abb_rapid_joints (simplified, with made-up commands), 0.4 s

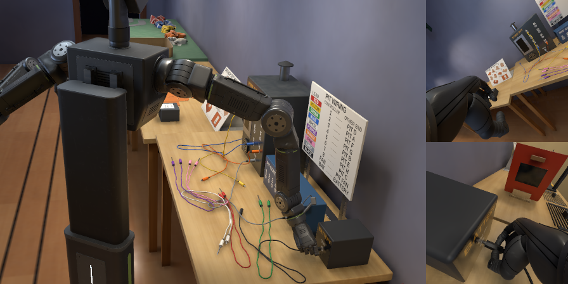R joints 41 75 -129 71 43 -34 -147, 127 -677 34, 32 -31 -90, -85 -52 -13, 2, tips 14 29 90, 16 48 91, 6 38 52, -8 36 47, -18 35 42. L joints -50 34 59 132 95 -60 -39, 299 400 345, 31 -14 -94, -85 40 -34, 13, tips 14 -21 90, 14 -57 92, 5 -36 62, -8 -34 55, -18 -33 50. Torso joints 934. Base. Camera -1174 -758 994, 86 30 -42, 36 -93 5
T_ROB_R: MoveAbsJ [40.7,74.8,-129.0,71.3,42.7,-33.8,-147.0], v10, fine, tool0;
T_ROB_R: g_MoveTo 1.7;
T_ROB_R: Set_thumb [14.1,28.5,89.7];
T_ROB_R: Set_index [15.7,47.5,91.1];
T_ROB_R: Set_middle [5.8,38.1,52.3];
T_ROB_R: Set_ring [-8.2,36.4,47.0];
T_ROB_R: Set_little [-18.5,34.8,42.2];
T_ROB_L: MoveAbsJ [-50.3,33.6,59.2,131.9,94.9,-60.0,-39.1], v10, fine, tool0;
T_ROB_L: g_MoveTo 12.9;
T_ROB_L: Set_thumb [14.1,-21.3,90.3];
T_ROB_L: Set_index [14.1,-57.4,91.8];
T_ROB_L: Set_middle [5.2,-36.3,62.4];
T_ROB_L: Set_ring [-8.2,-34.0,55.4];
T_ROB_L: Set_little [-17.7,-32.8,49.8];
Set_torso [933.9];
Set_base [0.0,0.0,0.0];

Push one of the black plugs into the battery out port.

T_ROB_R: MoveAbsJ [42.0,68.4,-130.5,67.0,51.4,-47.2,-155.3], v80, fine, tool0;
T_ROB_R: g_MoveTo 0.0;
T_ROB_R: Set_thumb [17.0,43.5,82.3];
T_ROB_R: Set_index [18.6,33.0,81.6];
T_ROB_R: Set_middle [5.8,38.1,52.7];
T_ROB_R: Set_ring [-8.3,36.5,47.0];
T_ROB_R: Set_little [-18.2,34.8,42.6];
T_ROB_L: MoveAbsJ [-50.2,33.7,59.1,131.9,94.8,-59.9,-38.9], v10, fine, tool0;
T_ROB_L: g_MoveTo 12.6;
T_ROB_L: Set_thumb [14.2,-21.6,90.3];
T_ROB_L: Set_index [13.8,-57.3,91.7];
T_ROB_L: Set_middle [5.2,-36.2,62.0];
T_ROB_L: Set_ring [-8.2,-34.1,55.4];
T_ROB_L: Set_little [-17.5,-32.7,49.8];
